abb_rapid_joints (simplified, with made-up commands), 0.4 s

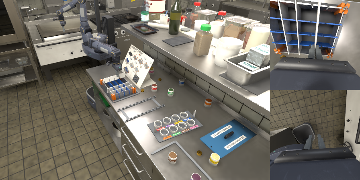R joints 75 -16 35 115 -6 65 -21, 261 -400 252, 1 0 -100, -29 -96 0, 18. L joints 41 64 -95 53 74 89 -107, 249 749 115, 0 0 -100, -16 -99 0, 3. Torso joints 580. Base. Camera 1057 1983 1009, -52 -62 -59, -77 64 0
T_ROB_R: MoveAbsJ [74.7,-16.3,34.6,115.4,-6.3,64.8,-21.1], v10, fine, tool0;
T_ROB_R: g_MoveTo 18.0;
T_ROB_L: MoveAbsJ [40.8,63.8,-94.9,52.8,73.6,89.4,-107.0], v10, fine, tool0;
T_ROB_L: g_MoveTo 2.9;
Set_torso [579.6];
Set_base [0.0,0.0,0.0];

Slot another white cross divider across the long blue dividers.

T_ROB_R: MoveAbsJ [74.7,-16.3,34.6,115.4,-6.3,64.8,-21.0], v10, fine, tool0;
T_ROB_L: MoveAbsJ [46.2,64.2,-93.0,44.5,74.8,89.9,-103.6], v100, fine, tool0;
T_ROB_L: g_MoveTo 0.0;
Set_base [0.1,0.0,0.0];
